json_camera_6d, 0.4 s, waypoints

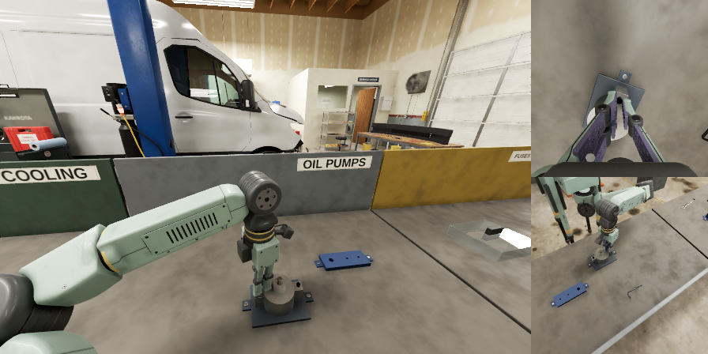R -13 258 431, 0 93 36, -47 -31 82, 8. Base. Camera 466, 0 -94 -35
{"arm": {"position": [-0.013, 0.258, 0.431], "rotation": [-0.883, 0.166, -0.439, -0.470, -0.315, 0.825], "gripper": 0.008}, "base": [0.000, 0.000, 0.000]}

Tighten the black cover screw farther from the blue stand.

{"arm": {"position": [-0.013, 0.260, 0.426], "rotation": [-0.898, -0.155, 0.412, 0.441, -0.315, 0.841], "gripper": 0.000}, "base": [0.000, 0.000, 0.000]}
